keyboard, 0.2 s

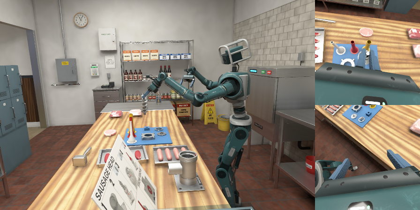R 270 260 2083, -40 70 -58, -82 0 57, 110. L -109 266 1566, -71 70 9, 13 0 99, 11. Base. Camera 567, -1 21 98, 100 3 0

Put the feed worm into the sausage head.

L> a4 r12 s43 q8 x11
